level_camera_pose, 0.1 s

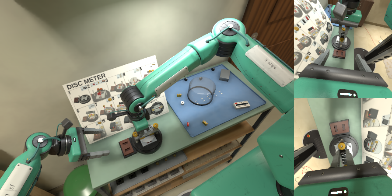R -76 658 375, 0 100 0, -41 0 91, 19. L -211 605 303, 75 57 34, 41 0 -91, 88. Base. Camera 763, -5 76 64, 100 7 0
R481665344500600500459500591019 L447651326575557534541500409088 B500500500

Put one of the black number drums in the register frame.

R481665344500600500459500591014
